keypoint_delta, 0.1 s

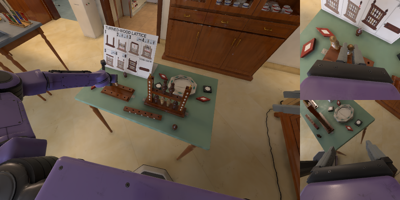R 532 410 274, -44 71 55, 79 0 62, 94. L -240 599 589, 6 70 72, 100 0 -8, 19. Base. Camera 696, 0 83 56, 100 0 0

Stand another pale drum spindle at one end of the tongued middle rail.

L500499500481500501519500498 B500500500
